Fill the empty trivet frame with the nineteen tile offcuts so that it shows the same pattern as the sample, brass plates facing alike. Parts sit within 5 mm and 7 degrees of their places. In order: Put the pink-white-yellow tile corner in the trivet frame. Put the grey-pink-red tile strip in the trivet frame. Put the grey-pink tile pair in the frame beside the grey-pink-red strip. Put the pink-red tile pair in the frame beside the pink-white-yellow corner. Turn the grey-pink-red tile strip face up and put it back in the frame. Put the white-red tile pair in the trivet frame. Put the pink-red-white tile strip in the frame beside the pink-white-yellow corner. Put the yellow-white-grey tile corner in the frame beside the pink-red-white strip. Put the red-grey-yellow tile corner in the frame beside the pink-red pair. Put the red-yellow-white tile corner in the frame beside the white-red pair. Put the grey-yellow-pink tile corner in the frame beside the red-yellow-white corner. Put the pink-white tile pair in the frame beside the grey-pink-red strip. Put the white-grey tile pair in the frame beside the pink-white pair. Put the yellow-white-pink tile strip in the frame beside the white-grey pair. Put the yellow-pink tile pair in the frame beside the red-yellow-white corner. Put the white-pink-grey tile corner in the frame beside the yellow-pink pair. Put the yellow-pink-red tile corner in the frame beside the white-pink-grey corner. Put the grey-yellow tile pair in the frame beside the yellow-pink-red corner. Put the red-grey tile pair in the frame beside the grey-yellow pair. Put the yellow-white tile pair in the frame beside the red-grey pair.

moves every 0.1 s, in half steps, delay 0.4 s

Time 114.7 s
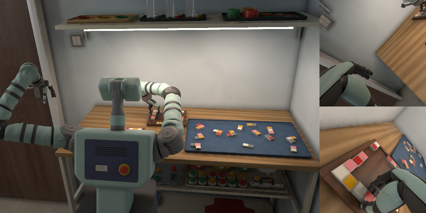C524 R486693646485599501598515486020t513522605i518554605m504555605e513637589 L355637587500600500486500401081t513510603i518411604m503410605e325640515

Rt500499500i500501500m500501500
Rt500498500i500502500m500502500
Rt500498500i500502500m500502500
Rt500496500i500504500m500505500
Rt500497500i500504500
hold
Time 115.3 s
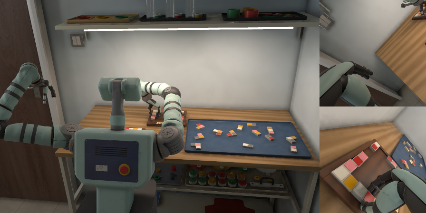C524 R486693646485599501598515486023t513520605i518556606m504556606e513637589 L355637588500600499486500401081t513510603i518411604m503410605e325640515

hold
hold
hold
hold
R498496496t500501500
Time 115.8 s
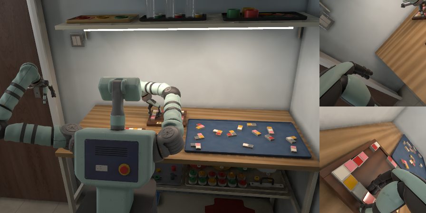C524 R486693646485599501598515486032t513517605i518561606m504562606e513637589 L355637588500600499486500401081t513510603i518411604m503410605e325640515

R494496496
R495496498
R496496497
R499494498
R501488497
R503480496
R507474496
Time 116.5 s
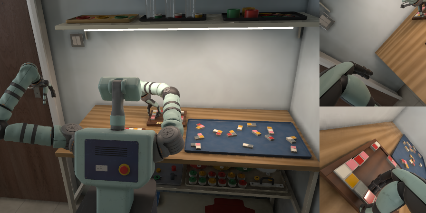C524 R484693646485599501598515486031t513518605i518561606m504562606e512637589 L355637588500600499486500401081t513510603i518411604m503410605e325640515

R532474497500498500500
R562476498499496498500
R597478497499496498500
R622482493499496498500
R632486490501494497500
